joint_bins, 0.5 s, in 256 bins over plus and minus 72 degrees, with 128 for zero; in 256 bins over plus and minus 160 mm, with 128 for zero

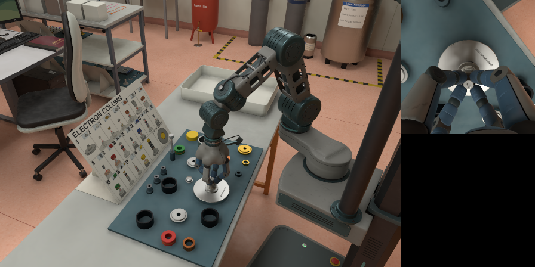R joints 20 -85 18 116 0 46 -39, 364 258 82, 0 0 -100, -24 97 0, 15, tips 0 -16 158, 17 0 158, 0 18 158, -17 0 157. Torso joints 566. Camera -106 949 890, 48 -64 -59, -80 -60 0

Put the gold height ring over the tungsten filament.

128 128 128 128 128 128 128 42 128 123 128 133 128 128 128 131 128 123 128 128 128
